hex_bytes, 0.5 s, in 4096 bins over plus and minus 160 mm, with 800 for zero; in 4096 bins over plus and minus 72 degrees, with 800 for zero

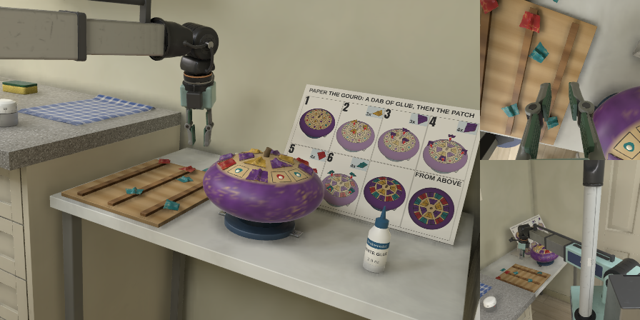R -72 279 1070, 6 98 18, 99 -4 -15, 24. Base. Camera 1215, 2 29 96, 100 -8 0

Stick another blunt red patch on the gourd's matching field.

B965D7A8880371B996BFB800800800
